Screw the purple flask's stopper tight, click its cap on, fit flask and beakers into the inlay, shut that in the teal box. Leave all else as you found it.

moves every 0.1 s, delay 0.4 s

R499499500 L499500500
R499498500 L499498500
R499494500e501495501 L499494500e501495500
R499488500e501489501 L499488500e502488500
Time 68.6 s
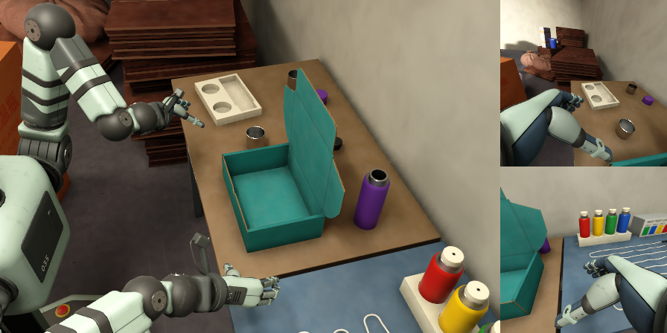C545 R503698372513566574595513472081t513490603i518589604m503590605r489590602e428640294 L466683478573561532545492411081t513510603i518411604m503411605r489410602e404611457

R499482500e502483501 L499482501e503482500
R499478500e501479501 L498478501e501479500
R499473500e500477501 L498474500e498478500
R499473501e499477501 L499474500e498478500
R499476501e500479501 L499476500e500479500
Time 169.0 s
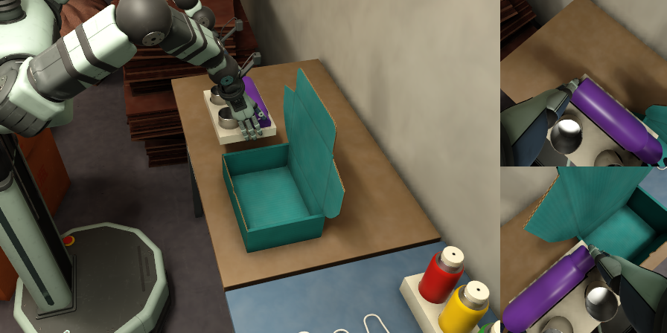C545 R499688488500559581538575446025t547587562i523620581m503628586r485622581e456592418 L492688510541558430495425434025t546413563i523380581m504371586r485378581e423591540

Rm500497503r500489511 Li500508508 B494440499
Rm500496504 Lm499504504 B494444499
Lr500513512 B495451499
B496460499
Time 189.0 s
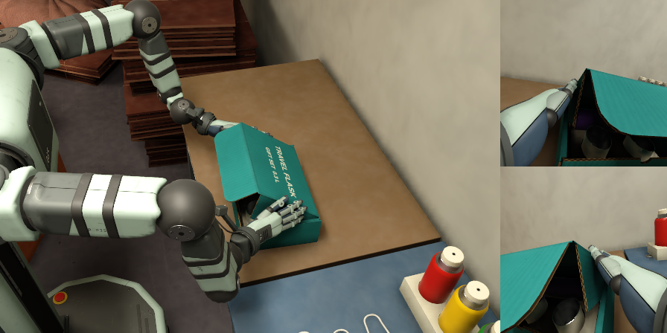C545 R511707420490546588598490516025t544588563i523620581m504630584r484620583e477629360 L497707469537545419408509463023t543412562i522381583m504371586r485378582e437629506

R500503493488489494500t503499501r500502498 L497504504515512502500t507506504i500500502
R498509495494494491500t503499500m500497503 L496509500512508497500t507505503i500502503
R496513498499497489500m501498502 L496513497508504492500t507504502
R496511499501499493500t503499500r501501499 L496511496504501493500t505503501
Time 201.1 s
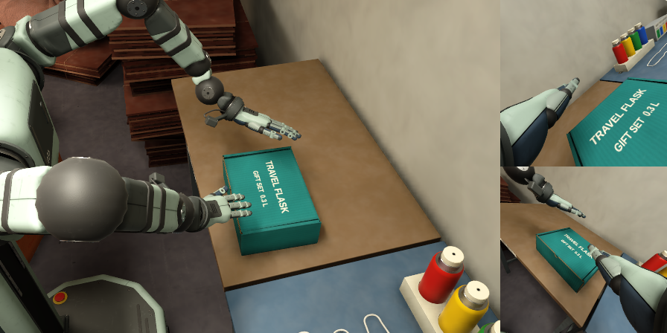C545 R479690403475589537589506545025t547587563i523620581m503629586r485622582e457592329 L511698462524590464403526499025t547413563i523380581m504371586r485378582e443602474

hold
hold
hold
hold
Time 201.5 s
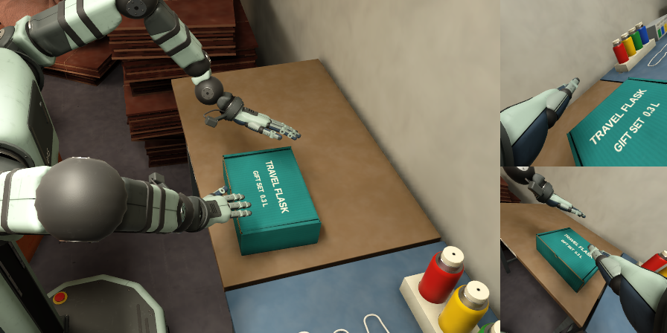C545 R479690403475589537589506545025t547587563i523620581m503629586r485622582e457592329 L511698462525590464403526499025t547413563i523380581m504371586r485378582e443602474

hold
hold
hold
hold
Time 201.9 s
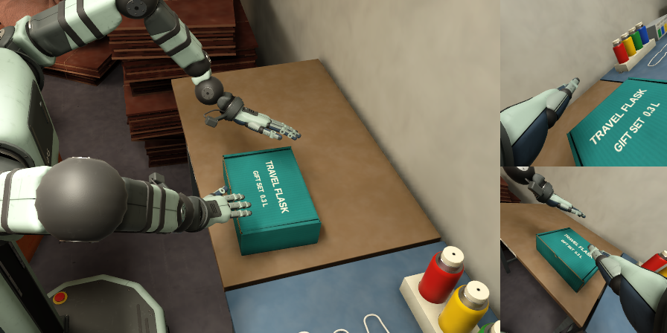C545 R479690403475589537589506545025t547587563i523620581m503629586r485622582e457592329 L511698462524590464403526499025t547413563i523380581m504371586r485378582e443602474

done
